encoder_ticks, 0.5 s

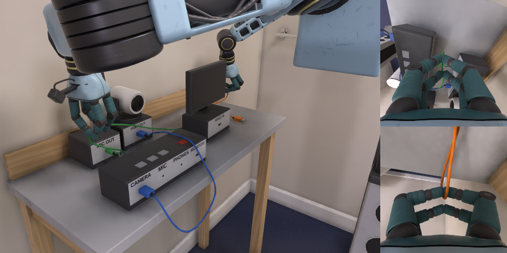R joints 88 46 -123 78 81 -62 28, 525 -362 43, 5 -24 -97, 98 19 0, 0, tips 18 -4 108, 19 5 108, -19 5 108, -19 -4 107. L joints 56 71 -65 105 83 -81 -137, 449 330 142, 2 -11 -99, 98 21 0, 0, tips 18 2 131, 19 -7 132, -19 -7 131, -19 5 132. Torso joints 757. Base. Camera -85 693 417, 56 -73 -40, -79 -61 0
3050,2568,651,2938,2967,1343,2367,0,18,-4,108,19,5,108,-19,5,108,-19,-4,107,2688,2861,1304,3240,2989,1127,491,0,18,2,131,19,-7,132,-19,-7,131,-19,5,132,757,0,0,2048

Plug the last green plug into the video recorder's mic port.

3123,2624,657,3059,2942,1261,2430,0,18,8,97,19,-13,91,-19,-12,91,-19,13,91,2688,2862,1304,3240,2989,1127,491,0,18,-26,112,19,34,98,-19,33,99,-19,-35,97,757,0,0,2048
